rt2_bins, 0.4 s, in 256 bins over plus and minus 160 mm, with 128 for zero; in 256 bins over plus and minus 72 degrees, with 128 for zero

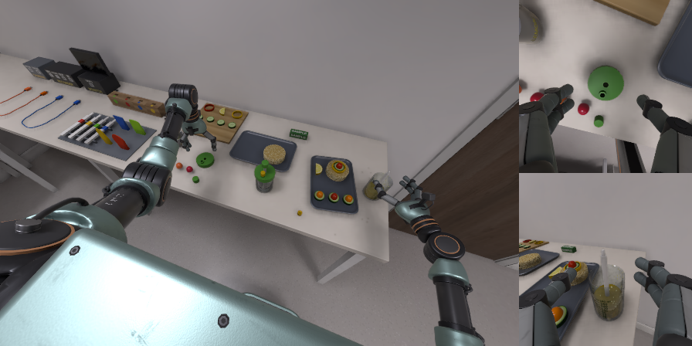R 634 -264 122, 89 42 -15, 42 -91 -3, 83, tips 0 -51 146, 12 50 147, -12 50 147. L 587 453 88, 0 0 -100, 26 -97 0, 91, tips 0 55 146, 12 -53 147, -12 -54 147. Base. Head 20 53. Camera 124 26 684, 56 21 -80, 34 -94 0

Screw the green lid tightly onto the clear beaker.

0 128 128 128 128 128 128 86 128 128 128 128 128 128 128 128 128 127 127 94 128 128 128 70 128 128 128 128 128 128 128 128 128 128 128 128 128 128
